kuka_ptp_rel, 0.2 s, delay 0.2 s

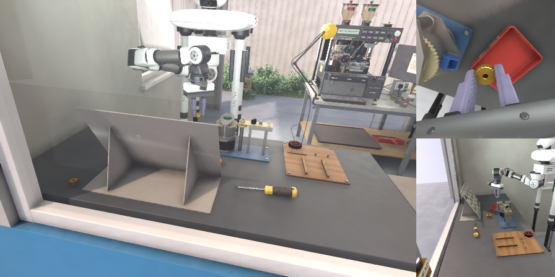R joints 52 101 -74 118 -72 98 -149, 639 67 171, 0 0 -100, 62 -78 0, 26. Torso joints 625. Base. Camera 1575 303 517, -89 -18 -43, -22 97 4

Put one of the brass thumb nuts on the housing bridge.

PTP_REL {A1 -5.83, A2 0.36, A3 -0.22, A4 -3.41, A5 -0.14, A6 0.41, A7 -4.23}
GRIP(9.4)
